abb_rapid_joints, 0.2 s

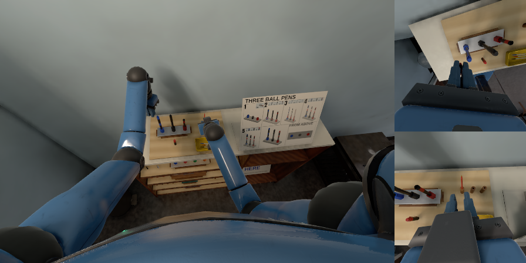R joints -15 1 101 -12 -57 9, 593 -115 125, 72 2 -69, 11 -99 9, 20. L joints -7 37 74 0 -111 161, 634 150 199, 1 1 -100, -44 -90 -1, 8. Torso joints 808. Base. Camera 98 -9 859, 52 -7 -85, -13 -99 0
T_ROB_R: MoveAbsJ [-15.2,1.4,100.6,-11.6,-57.2,8.9], vmax, fine, tool0;
T_ROB_R: g_MoveTo 20.1;
T_ROB_L: MoveAbsJ [-6.9,36.7,74.2,-0.4,-110.6,160.8], vmax, fine, tool0;
T_ROB_L: g_MoveTo 8.3;
Set_torso [807.9];
Set_base [0.0,0.0,0.0];

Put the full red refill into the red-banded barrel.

T_ROB_R: MoveAbsJ [-15.7,1.2,98.0,-16.4,-49.6,20.1], vmax, fine, tool0;
T_ROB_L: MoveAbsJ [-6.9,36.8,74.0,-0.4,-110.6,160.8], vmax, fine, tool0;
T_ROB_L: g_MoveTo 0.4;
Set_base [0.0,-0.1,0.0];
